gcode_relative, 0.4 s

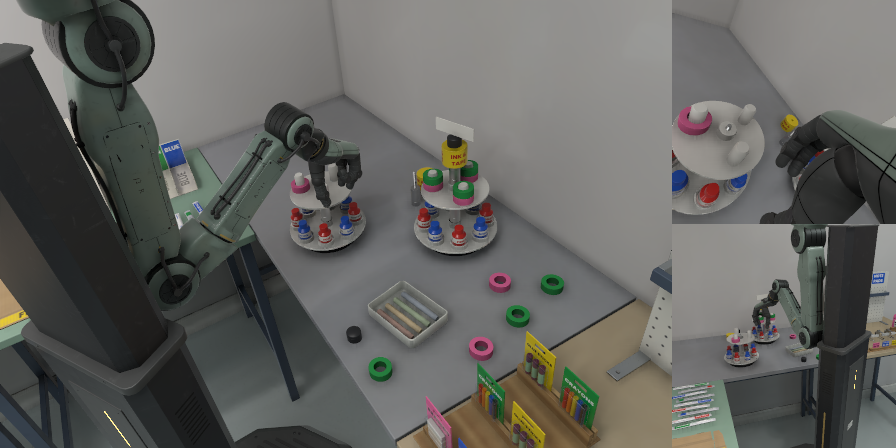R 434 -83 218, 0 1 -100, 100 -8 0, 56, tips 19 18 149, 31 93 149, 8 93 149, -13 48 80. Base. Camera -360 -655 893, 63 47 -62, 50 -86 -14

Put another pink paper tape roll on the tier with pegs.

G91 G1 X-10.4 Y-91.9 Z-31.7 A-0.2 B0.0 C-7.0 S56.3
